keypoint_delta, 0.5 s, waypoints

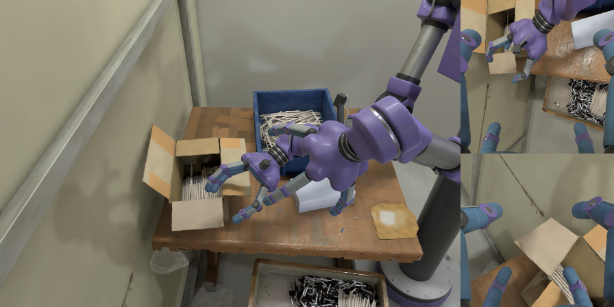R -54 778 668, -77 43 -46, -42 19 89, 135, tips 0 -77 179, 78 0 179, 0 78 179, -78 0 179. L 134 568 571, -32 80 51, 75 -11 65, 195, tips 0 110 179, 110 0 179, 0 -110 179, -110 0 179. Camera 1710, -4 66 75, 100 5 0

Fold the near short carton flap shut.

R451503495499497497495495505t500500500i500500500m500500500r500499499 L500500500
